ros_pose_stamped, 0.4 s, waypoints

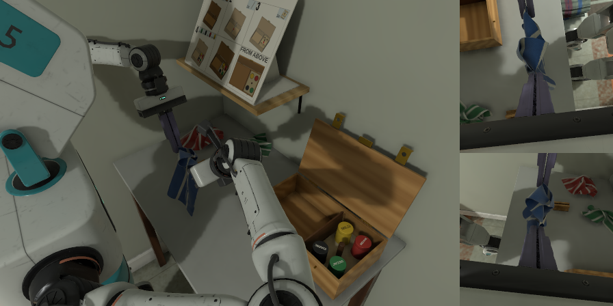R 390 -5 268, -1 71 -70, 100 1 0, 2. L 390 128 272, 0 -34 -94, -100 -1 0, 2. Base. Camera 143 -538 818, 41 65 -64, 82 -58 -5
right_pose: {position: {x: 0.3897, y: -0.0047, z: 0.2684}, orientation: {x: -0.652, y: -0.654, z: -0.270, w: 0.274}}
right_gripper: {position: 0.0018}
left_pose: {position: {x: 0.3899, y: 0.1279, z: 0.2716}, orientation: {x: 0.699, y: -0.694, z: 0.124, w: 0.122}}
left_gripper: {position: 0.0021}
base: {forward: 0.0000, left: 0.0000, turn_left: 0.000}

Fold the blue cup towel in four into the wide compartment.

right_pose: {position: {x: 0.3896, y: -0.0047, z: 0.2684}, orientation: {x: -0.652, y: -0.654, z: -0.270, w: 0.275}}
right_gripper: {position: 0.0000}
left_pose: {position: {x: 0.3899, y: 0.1280, z: 0.2717}, orientation: {x: 0.699, y: -0.694, z: 0.124, w: 0.122}}
left_gripper: {position: 0.0004}
